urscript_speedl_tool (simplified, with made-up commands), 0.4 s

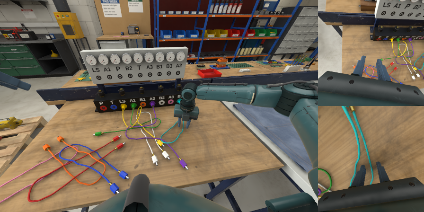R 132 442 379, 1 100 -1, 98 -2 -21, 32. L -424 154 286, 7 83 55, 99 0 -12, 32. Base. Camera 454, 0 63 78, 100 0 0

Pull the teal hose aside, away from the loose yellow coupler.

right: speedl(in_tool([-0.001, 0.000, 0.002, 0.01, 0.00, -0.02]), a=5)
right: rq_move(255)
left: speedl(in_tool([0.000, 0.000, 0.000, 0.00, 0.00, 0.00]), a=5)
left: rq_move(180)
set_base([0.000, 0.000, 0.000])
